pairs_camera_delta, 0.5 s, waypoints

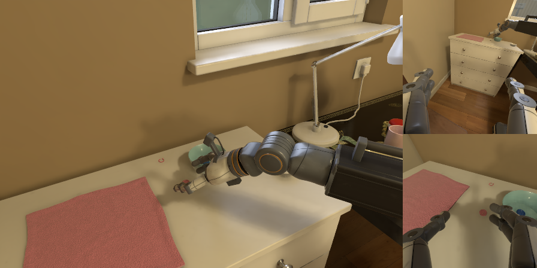R -29 105 693, -70 28 66, 50 -46 73, 72, tips 0 -45 145, 12 44 147, -12 44 147. L 303 498 -11, -59 -14 80, 76 -44 48, 126, tips 0 75 145, 12 -74 147, -12 -74 147. Camera 515, -4 -85 -52

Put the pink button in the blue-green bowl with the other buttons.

R: position x=-36 y=+30 z=+35 grip=-1 thumb thumb_x=+0 thumb_y=+0 thumb_z=+0 index index_x=+0 index_y=+0 index_z=+0 middle middle_x=+0 middle_y=+0 middle_z=+0 | L: position x=+0 y=+0 z=+0
